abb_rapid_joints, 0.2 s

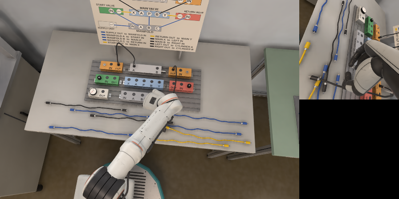R joints 29 14 105 10 64 -131, 553 -208 87, 7 -33 -94, 42 87 -27, 8, tips 24 46 154, 25 88 157, 9 61 105, -14 57 93, -30 56 85. Torso joints 469. Base. Camera 220 -192 1230, 32 3 -95, 10 -100 0
MoveAbsJ [29.4,14.2,105.4,10.1,64.0,-131.5], vmax, fine, tool0;
g_MoveTo 7.9;
Set_thumb [24.1,45.6,154.5];
Set_index [24.8,88.2,156.9];
Set_middle [9.2,61.3,104.8];
Set_ring [-13.7,57.3,93.4];
Set_little [-30.4,55.6,84.7];
Set_torso [468.9];
Set_base [0.0,0.0,0.0];

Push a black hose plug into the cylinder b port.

MoveAbsJ [31.7,23.6,94.2,-1.6,84.1,-137.4], vmax, fine, tool0;
Set_thumb [23.9,45.8,154.6];
Set_index [24.6,87.8,156.7];
Set_middle [9.1,61.8,104.8];
Set_little [-30.1,55.7,84.7];
Set_base [0.1,0.1,0.0];
